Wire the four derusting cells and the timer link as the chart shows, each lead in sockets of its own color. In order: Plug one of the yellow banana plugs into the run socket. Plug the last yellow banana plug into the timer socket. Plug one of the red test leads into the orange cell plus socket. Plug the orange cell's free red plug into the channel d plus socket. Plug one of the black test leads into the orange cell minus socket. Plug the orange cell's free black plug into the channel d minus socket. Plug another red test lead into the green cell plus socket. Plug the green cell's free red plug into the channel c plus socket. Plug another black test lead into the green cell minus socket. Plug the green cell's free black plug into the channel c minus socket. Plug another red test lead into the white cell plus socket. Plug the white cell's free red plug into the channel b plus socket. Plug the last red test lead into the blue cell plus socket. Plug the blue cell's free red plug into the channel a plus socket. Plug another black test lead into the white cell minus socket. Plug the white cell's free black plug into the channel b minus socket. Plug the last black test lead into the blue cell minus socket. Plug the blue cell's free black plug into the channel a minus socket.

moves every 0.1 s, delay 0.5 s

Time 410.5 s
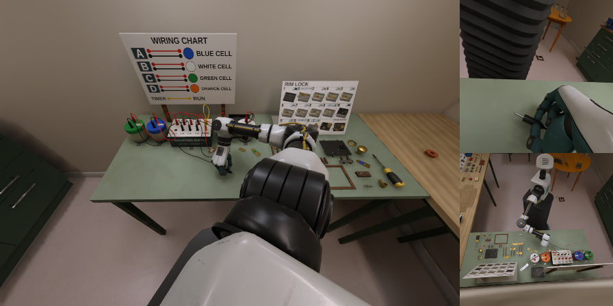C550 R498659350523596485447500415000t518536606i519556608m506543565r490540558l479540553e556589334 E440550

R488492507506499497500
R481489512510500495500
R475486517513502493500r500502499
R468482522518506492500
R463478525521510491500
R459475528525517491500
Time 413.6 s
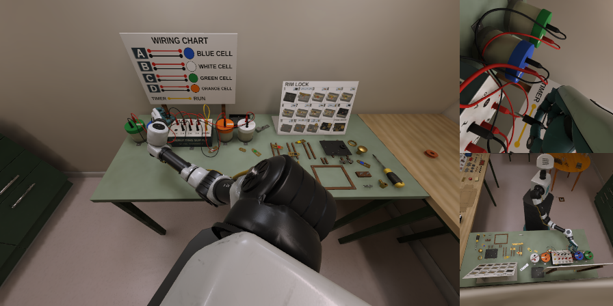C550 R427620410540528588409500541000t518536606i519556608m506545563r490543556l478541551e488618307 E440550

hold
R501497498
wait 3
R503514499
R504527500
R504532500500500501500
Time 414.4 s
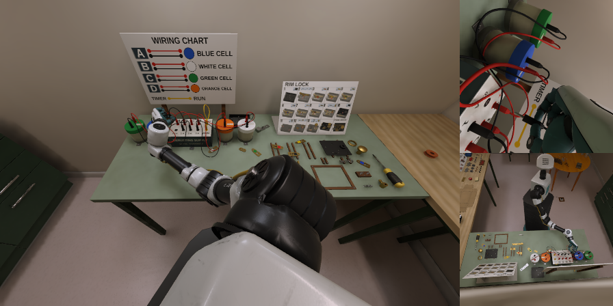C550 R427620410540528588409500541000t518536606i519556608m506545563r490543556l478541551e488619307 E440550

R502523499501500501500
R501515498
R500509498
R500504498t501516490
hold
hold
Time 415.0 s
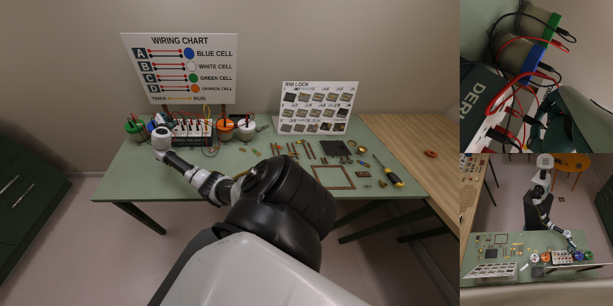C550 R428629410540528588409500541000t518536606i519556608m506545563r490543556l478541551e490620307 E440550

hold
R500501499t502519488i504481487
R500503499
R501508498
R501512497i504481486
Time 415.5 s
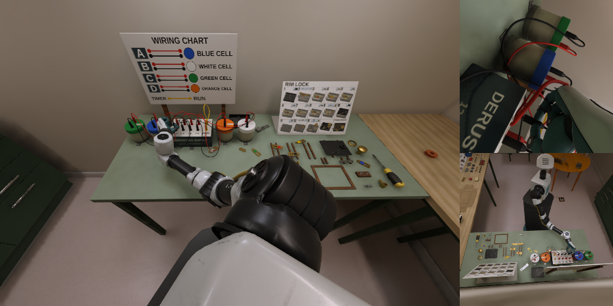C550 R428634410540527588409499541000t518536606i519556608m506545563r490543556l478541551e491620307 E440550

R502517497
R502517497t503519488
R503517497i504480485
R502516497
R502514497
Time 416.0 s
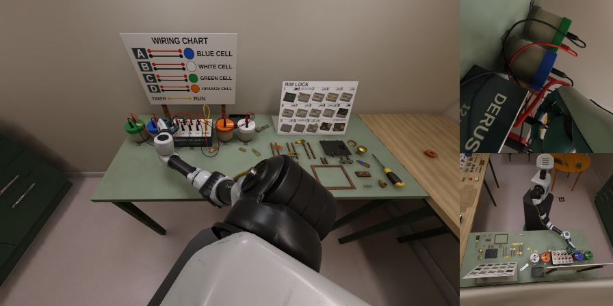C550 R428635410539527588409499541000t517536606i519556608m506545563r490543556l478541551e491620307 E440550

hold
hold
R502507497
hold
R502506497t503510494i502489493
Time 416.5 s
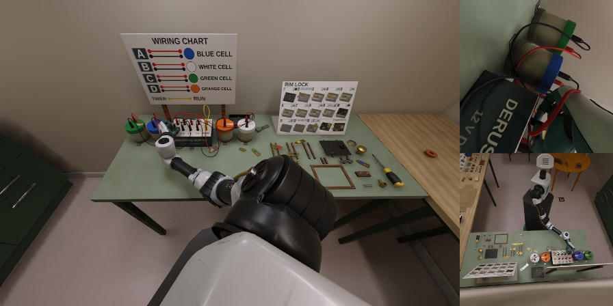C550 R428639411539527588409498541000t515537606i519556609m506545563r490543556l478541551e491620308 E440550

R501504498t500501500i500499500
R501503499t500498500i500502500
R501501499t500495500i499504500
R501496499t500495501i499504499
Rt500496500i499503500
R500484499t501500500i500503500m500499503r500499502l500499501
R499467500t502501500i500502500m500499507r500500504l501498505
R499462500500500500500i500501499m500498507r500499504l500499504
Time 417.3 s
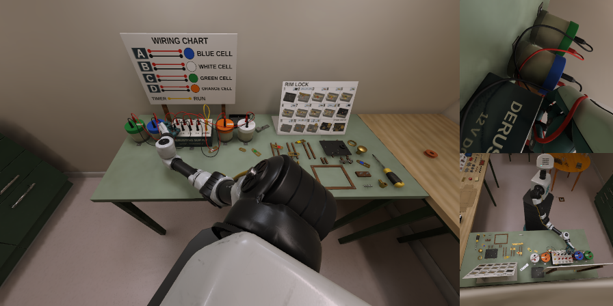C550 R428641410539528588409499541000t515536606i519557609m506545563r490543556l478541551e491620307 E440550

R500475499m500500507r500498506l500499503
Rt501500500i500499499m500500505r500498505l500500502
Rr500500503
R500498499500500500500r500500502l501500502
Rr500500502
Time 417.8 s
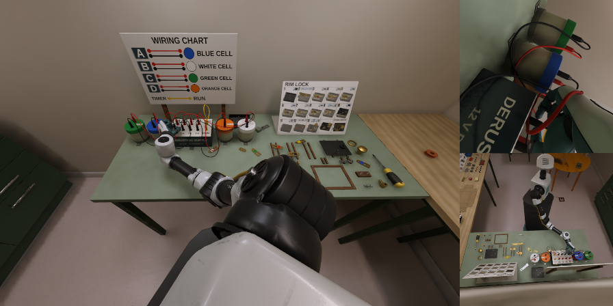C550 R428636410539527588409500541006t516532606i518562609m506544566r490543558l478540552e491620307 E440550

Rl500500502
Rt500493500i499506500r500499501l500500502
R500497499t499483503i497518501r500499501
R500496499t497480511i497521510
R499496496t497483510l501500501
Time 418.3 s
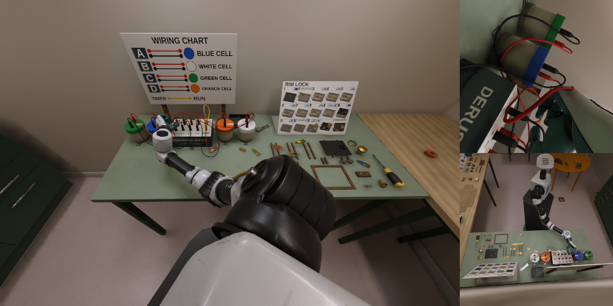C550 R428630410539528588409500541005t517533606i518562608m506543574r490541564l479539557e490620307 E440550

R498495492i499509508
R495493485t499495503
R492490478
R489487469498500501500t501499501
R489484462496500502500
R495481460494499504500
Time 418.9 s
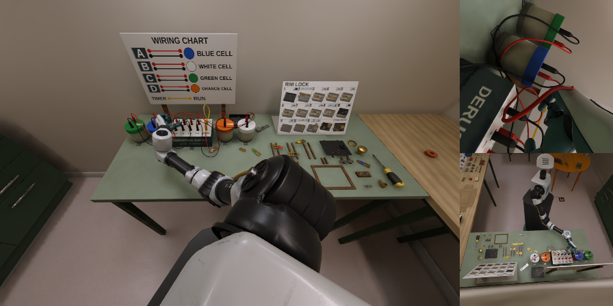C550 R428629410539528588409500541035t515513615i515583616m506544574r490540566l479539559e490620307 E440550

R505478460492499504500
R520473460489503502500
R532470459485507498500
R539472460483509494500
R539475462482507492500
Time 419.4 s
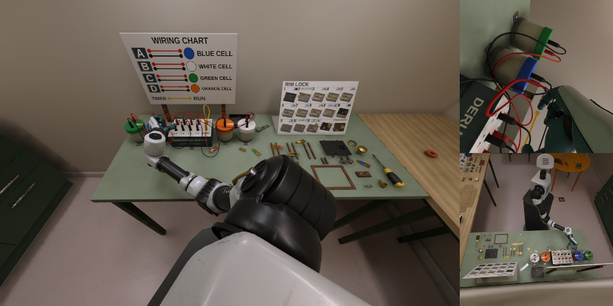C550 R424625399539530587409500541042t515508618i515586619m506544574r490540566l479539560e488622300 E440550

R536478466484505491500
R531480471486503492500
R525484477489501494500
R519488483492500496500
R511492489495500497500
